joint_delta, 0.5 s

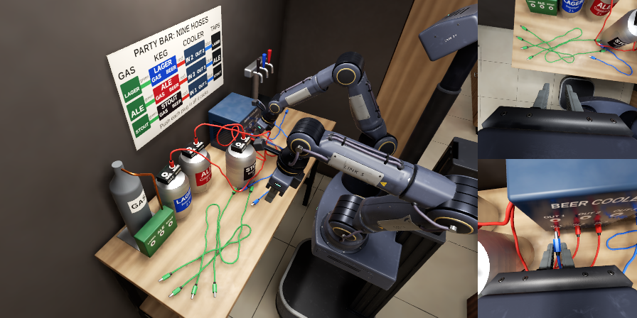R joints -39 42 -41 99 6 23 3, 568 -151 926, 43 -1 -90, -2 -100 0, 14. L joints -3 -26 -2 107 -21 84 0, 276 330 1163, 26 1 -97, 4 -100 0, 31. Torso joints 499. Base. Camera 106 814 1759, 36 -64 -68, -86 -50 1

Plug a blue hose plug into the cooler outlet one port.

R514512508472502513497486 B500500500
